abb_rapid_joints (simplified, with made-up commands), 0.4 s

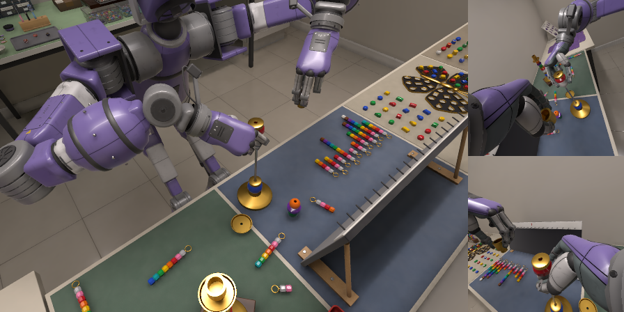R joints 112 53 -65 129 73 -55 84, 463 -4 233, -13 70 -71, 98 18 0, 18, tips 15 23 124, 16 66 125, 7 45 63, -11 42 56. L joints 141 56 -79 110 111 -74 -2, 471 129 286, 0 0 -100, -51 86 0, 22, tips 15 -28 124, 24 -64 125, 6 -64 125, -11 -43 56. Torso joints 341. Base. Camera 797 -315 666, -54 40 -74, 62 78 -3
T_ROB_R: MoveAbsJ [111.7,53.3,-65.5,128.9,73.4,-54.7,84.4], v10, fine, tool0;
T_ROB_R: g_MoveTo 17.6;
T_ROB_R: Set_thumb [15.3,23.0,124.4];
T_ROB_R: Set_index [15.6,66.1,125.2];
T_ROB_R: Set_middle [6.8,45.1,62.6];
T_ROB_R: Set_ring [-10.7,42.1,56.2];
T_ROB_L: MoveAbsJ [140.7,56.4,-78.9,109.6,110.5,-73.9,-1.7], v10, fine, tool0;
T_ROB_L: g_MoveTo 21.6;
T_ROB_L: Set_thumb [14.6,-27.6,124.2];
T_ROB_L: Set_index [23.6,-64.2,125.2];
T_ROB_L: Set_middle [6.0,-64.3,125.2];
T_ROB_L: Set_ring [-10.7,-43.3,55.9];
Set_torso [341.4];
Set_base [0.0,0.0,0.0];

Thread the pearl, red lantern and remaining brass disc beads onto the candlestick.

T_ROB_R: MoveAbsJ [109.8,53.5,-66.1,129.3,71.3,-53.5,84.5], v40, fine, tool0;
T_ROB_R: g_MoveTo 2.5;
T_ROB_R: Set_thumb [15.9,35.3,121.5];
T_ROB_R: Set_index [16.7,55.4,122.4];
T_ROB_R: Set_middle [6.9,45.1,62.5];
T_ROB_R: Set_ring [-10.7,42.1,56.1];
T_ROB_L: g_MoveTo 6.6;
T_ROB_L: Set_thumb [15.2,-37.6,122.0];
T_ROB_L: Set_index [22.7,-59.2,123.8];
T_ROB_L: Set_middle [6.5,-59.5,123.2];
T_ROB_L: Set_ring [-10.7,-43.4,55.9];
Set_base [0.1,0.0,0.0];
